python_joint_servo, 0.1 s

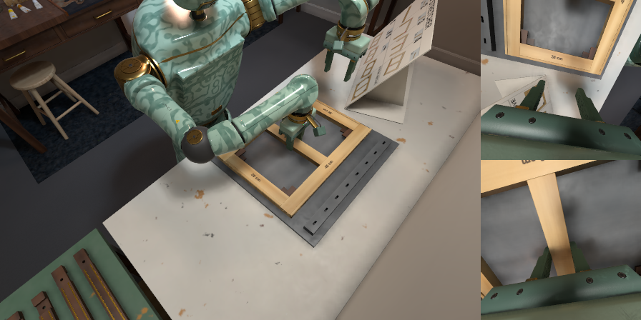R joints 104 9 -78 86 -141 126 30, 556 4 23, 0 0 -100, 1 -100 0, 35. L joints 137 45 -97 102 -110 121 -75, 536 219 153, -1 -1 -100, -100 0 1, 60. Torso joints 130. Base. Camera 835 -447 688, -44 36 -82, 70 71 -7
right.servo_j([1.824, 0.158, -1.357, 1.494, -2.464, 2.199, 0.531])
right.gripper.move(0.035)
left.servo_j([2.391, 0.788, -1.692, 1.773, -1.923, 2.119, -1.311])
left.gripper.move(0.060)
torso.move(0.130)
base.move(0.000, 0.000, 0.000)

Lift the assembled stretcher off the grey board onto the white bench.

right.servo_j([1.837, 0.158, -1.354, 1.495, -2.457, 2.208, 0.529])
right.gripper.move(0.000)
left.servo_j([2.391, 0.789, -1.691, 1.775, -1.922, 2.119, -1.310])
